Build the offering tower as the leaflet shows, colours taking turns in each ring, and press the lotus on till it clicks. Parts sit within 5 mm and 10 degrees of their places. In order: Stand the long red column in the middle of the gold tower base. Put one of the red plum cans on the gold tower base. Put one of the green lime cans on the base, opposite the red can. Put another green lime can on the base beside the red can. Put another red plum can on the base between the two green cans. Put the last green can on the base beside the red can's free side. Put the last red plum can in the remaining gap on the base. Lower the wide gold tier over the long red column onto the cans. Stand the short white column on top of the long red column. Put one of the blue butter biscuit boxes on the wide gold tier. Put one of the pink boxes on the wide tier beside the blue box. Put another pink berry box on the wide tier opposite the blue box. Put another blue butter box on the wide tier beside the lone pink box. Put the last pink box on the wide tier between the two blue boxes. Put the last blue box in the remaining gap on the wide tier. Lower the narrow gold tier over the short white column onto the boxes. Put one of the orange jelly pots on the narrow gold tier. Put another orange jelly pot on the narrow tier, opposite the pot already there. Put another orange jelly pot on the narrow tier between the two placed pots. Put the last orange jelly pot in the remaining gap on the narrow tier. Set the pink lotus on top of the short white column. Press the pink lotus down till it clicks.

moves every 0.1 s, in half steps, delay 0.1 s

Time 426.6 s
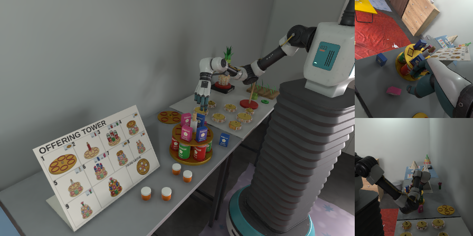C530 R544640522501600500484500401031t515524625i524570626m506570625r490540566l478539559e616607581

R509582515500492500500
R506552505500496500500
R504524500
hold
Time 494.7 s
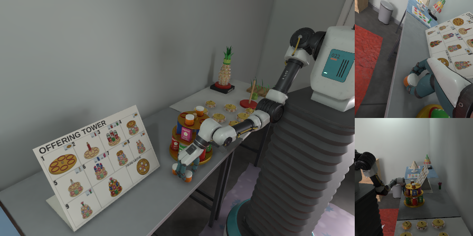C530 R521670429499600500415499448028t515523624i524567625m506567625r490540561l479539555e612616479

R506412505502498500500
R505394509m499495498r500501497l500500498
R507388513500496500500
R510388519500494500500
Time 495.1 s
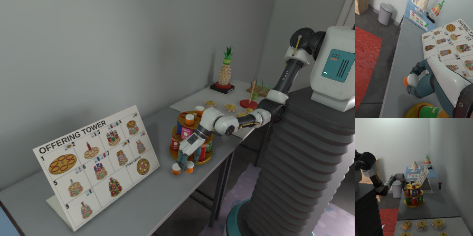C530 R521654430499600500415499447028t515523625i524567625m506566625r490540558l479539553e613616478

R513388527500492500500t501512497m500495498r500501499l500501499
R518392540500490500500
R521400550500486498500
R528410565500482498500r499501499l500501499
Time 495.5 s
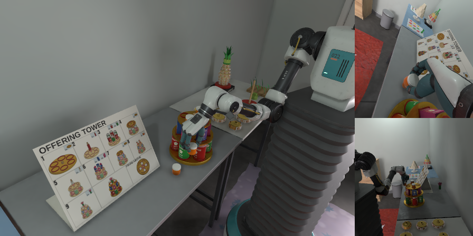C530 R524633436498600500418499443028t515523624i524567625m506566625r490541557l479540552e610616481

R531420575502480498500
R538438588502476500500
R539450596500474500500
R541468598500474498500
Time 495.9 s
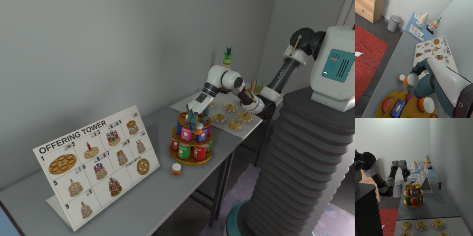C530 R529619451498600500427499432028t515523624i524567625m506566625r490542556l478541551e605617498

R539478596500474498500
R536494584500478498500
R531510571500480498500
R525524551500486498500
